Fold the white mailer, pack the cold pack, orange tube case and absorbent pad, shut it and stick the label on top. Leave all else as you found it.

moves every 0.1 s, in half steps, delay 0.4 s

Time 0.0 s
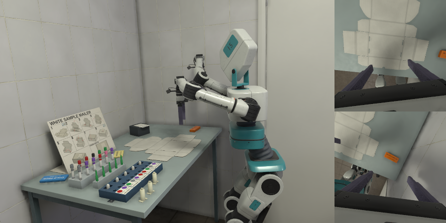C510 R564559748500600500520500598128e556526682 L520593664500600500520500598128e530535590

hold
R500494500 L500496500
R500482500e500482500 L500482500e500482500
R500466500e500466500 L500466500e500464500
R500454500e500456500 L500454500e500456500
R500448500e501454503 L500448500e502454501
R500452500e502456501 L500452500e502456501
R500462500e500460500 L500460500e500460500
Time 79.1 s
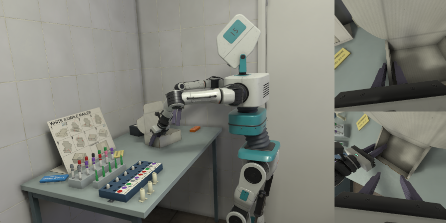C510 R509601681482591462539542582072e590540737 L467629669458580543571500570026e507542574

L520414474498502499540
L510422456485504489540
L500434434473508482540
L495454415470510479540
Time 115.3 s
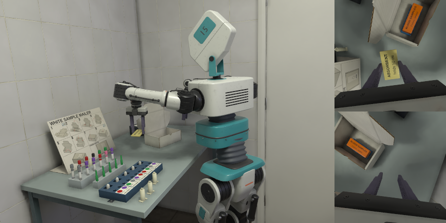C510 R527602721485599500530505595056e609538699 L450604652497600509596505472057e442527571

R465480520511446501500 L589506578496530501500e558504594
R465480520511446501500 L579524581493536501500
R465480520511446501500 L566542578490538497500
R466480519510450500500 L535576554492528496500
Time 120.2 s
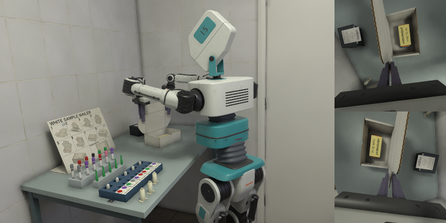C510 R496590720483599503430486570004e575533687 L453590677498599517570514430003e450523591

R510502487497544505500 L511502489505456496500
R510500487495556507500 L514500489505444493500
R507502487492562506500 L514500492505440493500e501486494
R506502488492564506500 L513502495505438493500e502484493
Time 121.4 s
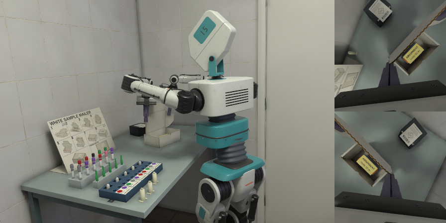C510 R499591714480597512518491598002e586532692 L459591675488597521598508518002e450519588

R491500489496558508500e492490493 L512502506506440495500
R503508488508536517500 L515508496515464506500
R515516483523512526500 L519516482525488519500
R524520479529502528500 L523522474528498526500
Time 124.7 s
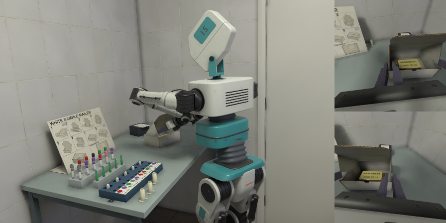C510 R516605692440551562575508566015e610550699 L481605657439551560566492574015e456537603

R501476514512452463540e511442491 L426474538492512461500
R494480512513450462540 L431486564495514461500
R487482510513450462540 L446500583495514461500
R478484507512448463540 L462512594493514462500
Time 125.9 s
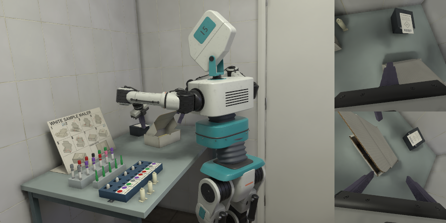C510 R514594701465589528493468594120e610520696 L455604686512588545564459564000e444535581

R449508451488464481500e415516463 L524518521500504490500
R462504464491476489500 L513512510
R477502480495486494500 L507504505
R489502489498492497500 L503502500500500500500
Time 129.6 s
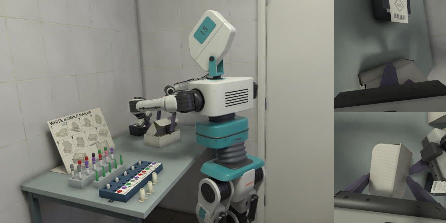C510 R491606683481598510431479569121e577528687 L470620702539583540558444559000e455552602

R502492499e502496499
hold
R500500500
hold
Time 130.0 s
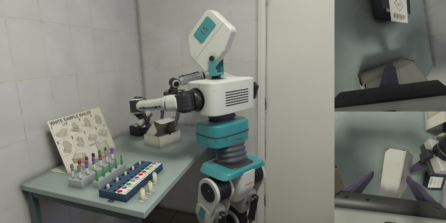C510 R497594677480597511431478569121e583520688 L470620702539583540558444559000e455552602

hold
hold
R497472502492500493500
R492448509486500486460
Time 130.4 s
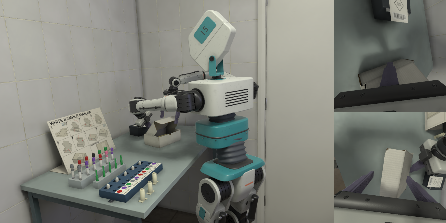C510 R497592677480598510431479569121e583519688 L470620702539583540558444559000e455552602

R485468517480500480460
R479502522477500477460
R482514519481500482500
R489508509491500492500
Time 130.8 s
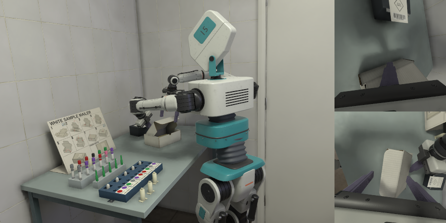C510 R497588678484599506430484570121e582519687 L470620702539583540558444559000e455552602

R497508502500500500460
R501522502503502500477
R501532504508502507500
R500532503519500518500e546488530
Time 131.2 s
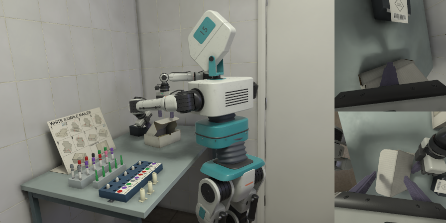C510 R493588681499600491429505570091e570524681 L470620702539583540558444559000e455552602

R501528502528500526500e562476533
R498530501529500528500e551482526
R494536505524500524500e535494518
R487538510e509512508
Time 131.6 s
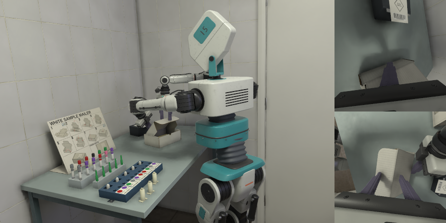C510 R493593682495600495429500570059e570526682 L470620702539583540558444559000e455552602

R484540515e490524500
R487538510496500498500e486524498
R497532502496500498500
R503528498502498503500
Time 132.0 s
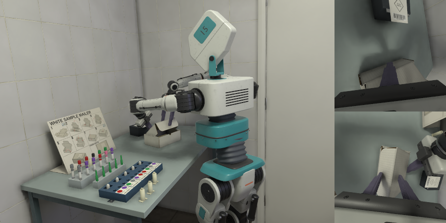C510 R493599682477596514432474568059e581522688 L470620702539583540558444559000e455551602

R507524492509500508511
R513518487501500502500
R518510484489500489500
R519514482482500481500
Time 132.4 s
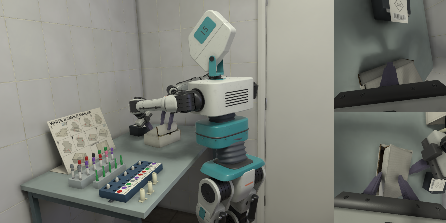C510 R491607684477596513432474568059e579526688 L470620702539583540558444559000e455552602

R515520483478500479500 L496496498498502501500
R508520491481500482500 L480472475496510514500
R507518492485498484500 L462444448494518528500
R507498492489498489500 L457442419493520533500
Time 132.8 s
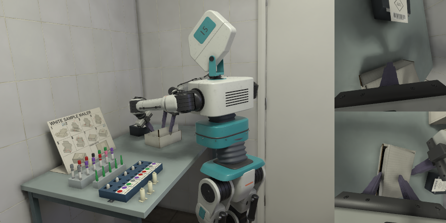C510 R494609681479597512431477569066e580527689 L470620702539583540558444559000e455552602

R511478489492500493500 L463460402492520532500e458438431
R521476478e514476504 L467472393489520529500
R532488467 L470478391490520526500
R527518473 L471482388489520524500
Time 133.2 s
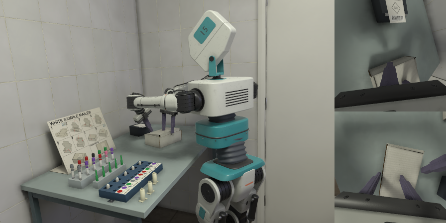C510 R495613680491600500429493570070e575532687 L465612694531589534571455555000e452545598

R513540487 L471484388489518524500
R503542495 L472486390487518523500
R502530499 L474486393488518520500e490480429
R502516499 L484490431491512515500
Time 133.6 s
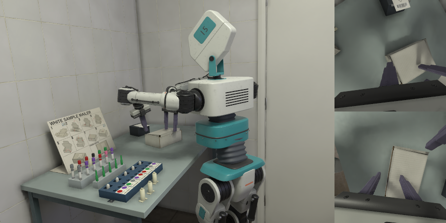C510 R500609674492600498429496570070e578529688 L458606670515596524586476545000e444534581

R502512499 L494498477
R502496499 L497504500
R502478499
R498462501
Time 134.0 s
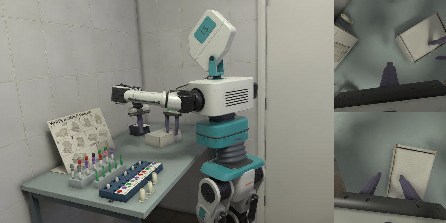C510 R501616674492600499429495571070e579532689 L452602647501599516594494535000e440529564

R497458502e498474494
R497474502e499482496
hold
hold
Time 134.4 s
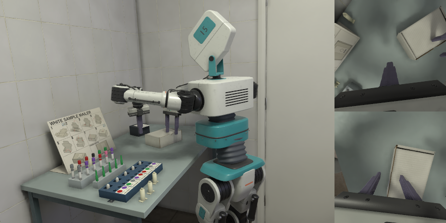C510 R501613673492600498429496570070e579531689 L452602646500599515594495534000e440529562

hold
R512470519498528501500 L504500550511522514540
R524444540497556502500 L507500603522542528540
R539452563495566504500 L511498624524546534540
R551476577494564502500e562482520 L511496624524546537540e520494571
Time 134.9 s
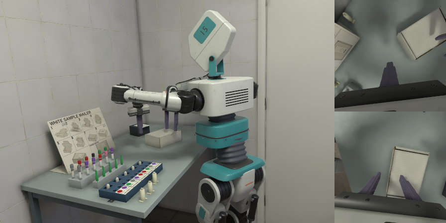C510 R501608674492600498429496570070e579528688 L452602646500599515594495534000e440529562

R557492585494562502500e566490519 L510494622524546540540e523492571
R559502588495560504500e566500519 L510494622521544542539e527498573
R560510593494556502500e562506517 L511494621519542546500e535504577
R560512593494554502500e557510514 L511494621517540548500e539506576
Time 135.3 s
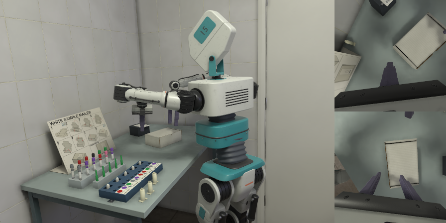C510 R506600682490599499457497590070e587524691 L453602664488595528599509510000e442529572

R559514591495552504500e554512511 L508494621515538549500e546510578
R557514585495548504500e545512508 L510492619515536552500e553514578
R535508551496530501500 L512490613512532551500
L511492601510526548500
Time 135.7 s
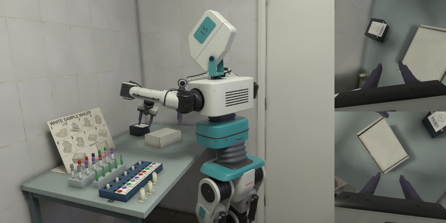C510 R518600702487599499502501600070e601523695 L455601690472583548589541481060e448528589

R499500498502500499500 L506494576507520538500
R499500498 L505494555505514526500
L503496533504508518500
L501498517502504509500
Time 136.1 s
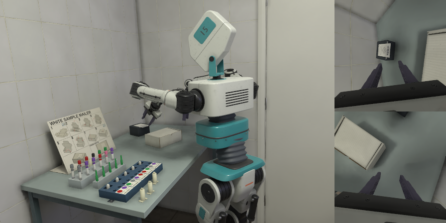C510 R529602719485599500535506594070e611525697 L457599716459565564560572466060e460531606

hold
L498500501501500502500
hold
hold
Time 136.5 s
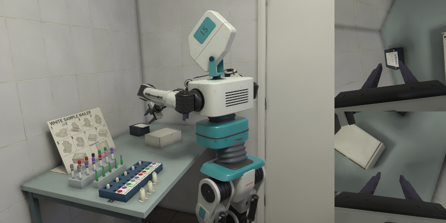C510 R529602719485599500535505594070e610525697 L458598729453553571539584462060e468535615

L493530511
L484556522
L478558530500502500500e527540522
L475540533e529534518
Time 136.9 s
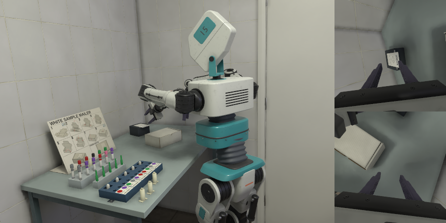C510 R529602719485599500535505594070e610525697 L458598730453552571538585463060e468536615

L480526526
L485518520
L491510512
L497502505
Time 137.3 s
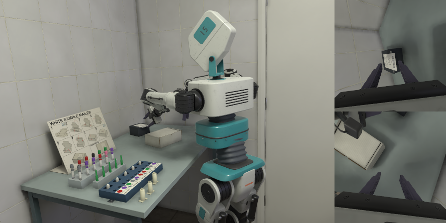C510 R529602719485599500535505594070e610525697 L454607734453552571537585462060e472542619

hold
L500500500
L500502500500500500460
L500500500500500500460
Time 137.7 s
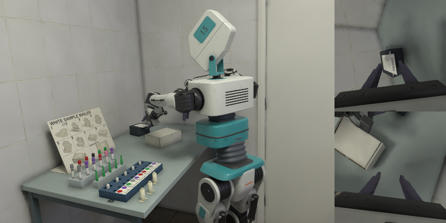C510 R529602719486599500535505594070e610525697 L451612739453552571537585462060e477548621

L500500500500500500460
L500500500500500500460
L497496502500500500469
hold
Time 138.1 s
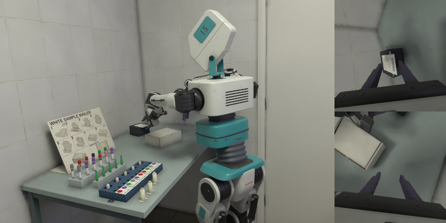C510 R529602719485599500535505594070e610525697 L451612739453552572537585463060e477548621

hold
L494502505
L497504502
L495496504
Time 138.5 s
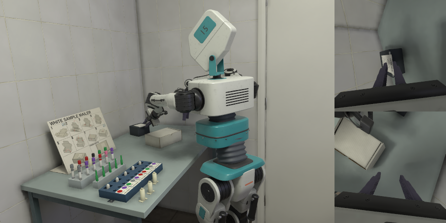C510 R529602719485599500535505594070e610525697 L452612738454553571538584462013e477548621

L494484505
L489464509
L487444513
L487444513
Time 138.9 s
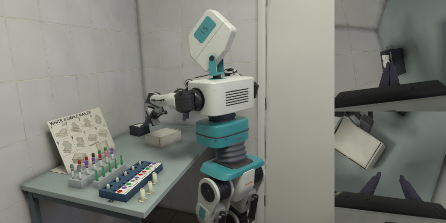C510 R529602719485599500535505594070e610525697 L451611739453552571538585462000e477548621

L493446511
L494448505
L497458502
L498474501
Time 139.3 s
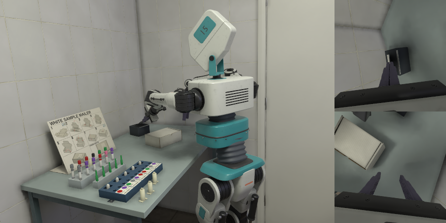C510 R529602719485599500535505594070e610525697 L449603740454553571538584462000e476545621

L498486501
L500494500
hold
hold
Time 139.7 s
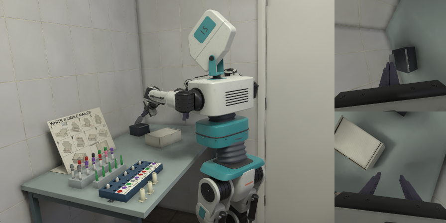C510 R529602719485599500535505594070e610525697 L448593742454552571538585462000e475540621

hold
L525496467e478466484
L552490436499500498500
L561482419
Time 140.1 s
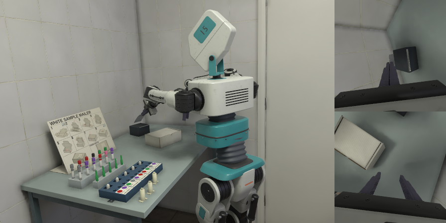C510 R529602719485599500535505594070e610525697 L448592742454552571538585462000e475539620

L568480411
L572480408499500498500e469454461
L575478408e478456466
L574480406e486462473
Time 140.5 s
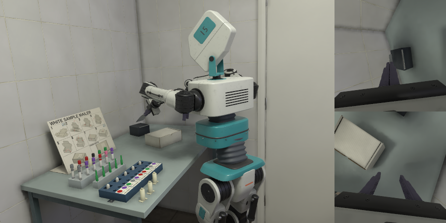C510 R529602719485599500535505594070e610525697 L456590733454553571538584462000e470532616

L574482406e494466479
L574490406e500472487
L574500406500500500500e506482498
R476492489500498500460 L562528421501500502500e510502513
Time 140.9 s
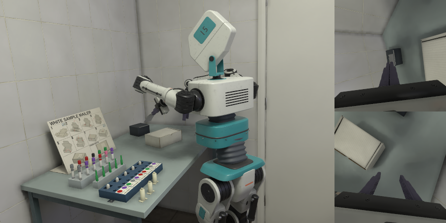C510 R529602719485599500535505594070e610525697 L472585712455553572538584462000e463523608

R433480469500496503460 L544568445e516534530
R400474454500496503460 L525584467498500501500e517548535
R390472451500496503500 L515564480
R392472450501496504460 L516546485
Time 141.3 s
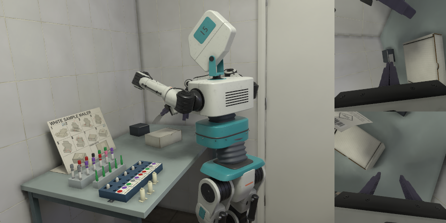C510 R529602719485599500535505594070e610525697 L488584692455552572538585462000e463517605

R395476450499494506460 L518544484
R393488452501494507471e409504459 L514546486
R393504452501494507500e409512452 L508544491
R415536463502494506500e429530462 L505534493
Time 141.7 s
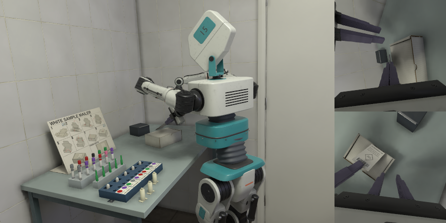C510 R507596708484599499532506595032e594524694 L494599685454552572537585462000e465525611

R453580479501494504500e464546483 L503520498
R485592494 L500512500
R497568500
R498542501
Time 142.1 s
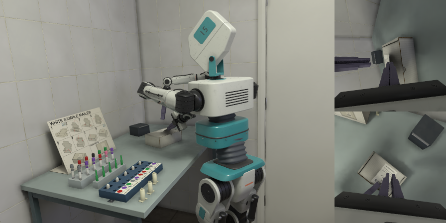C510 R484595697480598498527508596000e574526684 L497609683454552572537585462000e468532614

R500530500 L500498500
R501520502
R501512502
R501514502 L500498500500500500513
